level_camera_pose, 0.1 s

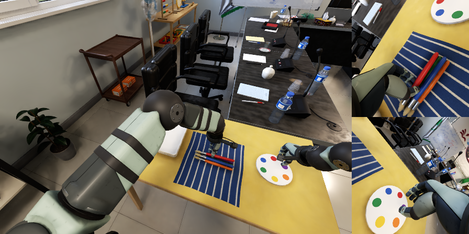R 428 561 315, 0 100 0, 35 0 94, 28, tips 12 19 105, 18 59 105, 3 60 105, -11 60 102. L 173 627 380, -15 91 -40, -45 -42 -79, 10, tips 13 -27 104, 17 -50 105, 4 -49 105, -10 -45 102. Base. Camera 664, 0 71 70, 100 0 0
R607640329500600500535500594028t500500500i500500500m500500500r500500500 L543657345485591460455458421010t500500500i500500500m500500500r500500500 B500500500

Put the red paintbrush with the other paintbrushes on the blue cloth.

L543657345485591461455458421000t500499500
